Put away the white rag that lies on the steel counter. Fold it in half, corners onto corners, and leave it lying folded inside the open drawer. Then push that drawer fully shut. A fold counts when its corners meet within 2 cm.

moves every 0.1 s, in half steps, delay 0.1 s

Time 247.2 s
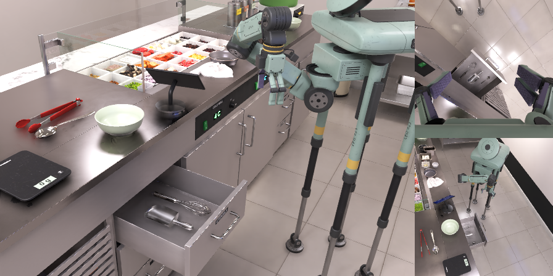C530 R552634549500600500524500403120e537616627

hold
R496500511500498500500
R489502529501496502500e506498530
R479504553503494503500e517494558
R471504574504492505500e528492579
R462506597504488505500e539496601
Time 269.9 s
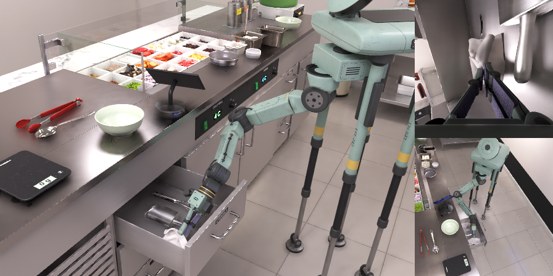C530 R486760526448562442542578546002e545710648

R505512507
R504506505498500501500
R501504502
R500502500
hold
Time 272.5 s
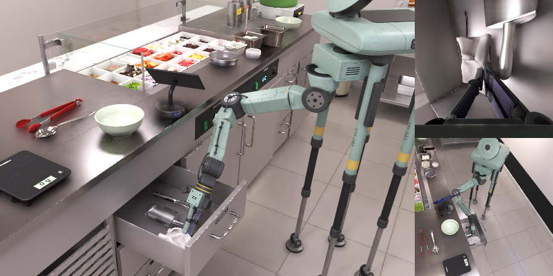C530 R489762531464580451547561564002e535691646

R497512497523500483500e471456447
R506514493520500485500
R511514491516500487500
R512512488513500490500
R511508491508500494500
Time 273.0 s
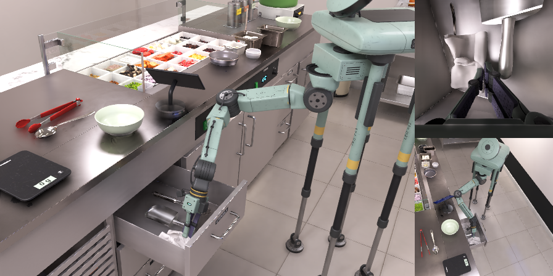C530 R490765529476591467554541574002e528682633

R508504494
R505504496502500499500
hold
hold
hold
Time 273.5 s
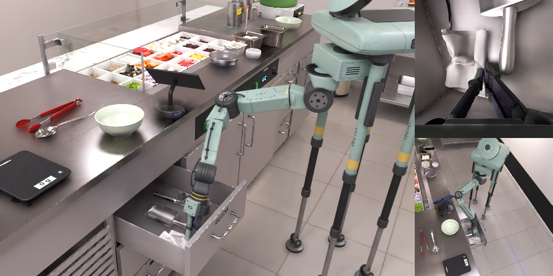C530 R491767528478593470555538575002e527682629

hold
R500498500507500495500
R501494502515500489500
R502492499518500486500
R503496501518502486500
R503498503519500488500
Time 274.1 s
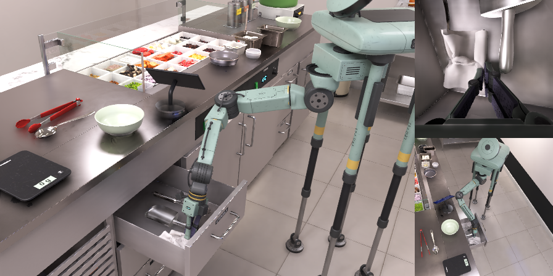C530 R491766528484596477557528577002e526680625

R503498503519500488500
R503498503517500488500
R506500504515500489500
R503500503510500493500
hold
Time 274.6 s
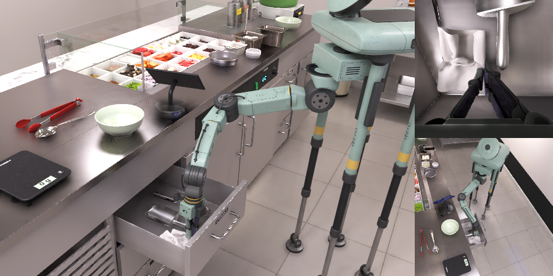C530 R492765529495600493559509580002e525678615

R500500500500500500500
hold
R500502500500500500510
R499500498500500500507
R499500498500500500512
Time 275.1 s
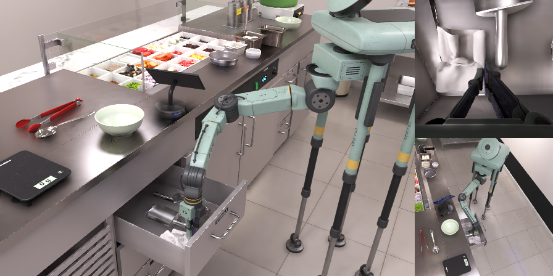C530 R492765529496600494559507580004e525678614

R497498499
R497496497500500500508
R498482496
R499464498500498500512e496478500
R498452501500492500500e494470502
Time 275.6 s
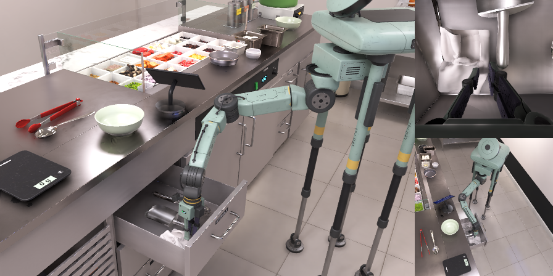C530 R492764528496600494559507580020e525677613

R497448499502482499525e496466506
R497454499504456500500e497474497
R496462500505432502535e497480493
R494470501505420502500e498484490
R495478498504416500540e499486492
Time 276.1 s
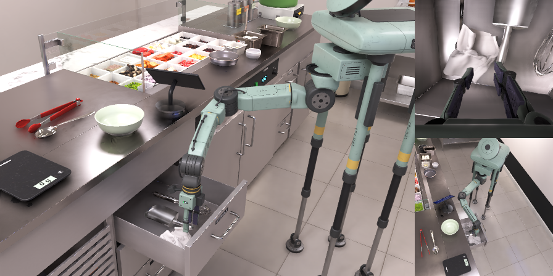C530 R491751528497600496532505595047e524670613

R495486498504418500534e499492487
R496496500504418500540e499498487
R496502500504420498537
R497508499504424498538
R496506500502440499500
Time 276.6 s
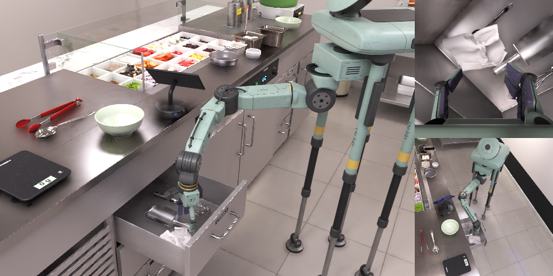C530 R490749528499600498458501591091e524668611

R498506501502458499500e500498489
R498504501502478499500
hold
hold
hold
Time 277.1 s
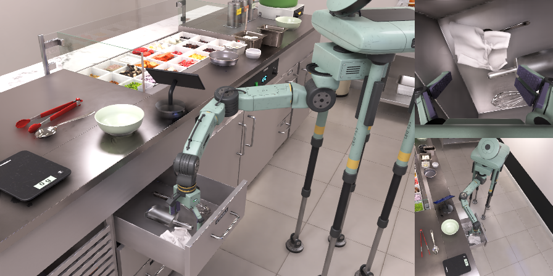C530 R489750528501600500431501572120e524669609

R497510499501494502495
R495522498502488504485
R493538499502482504500
R491546500502478504484
R493546499503480503500
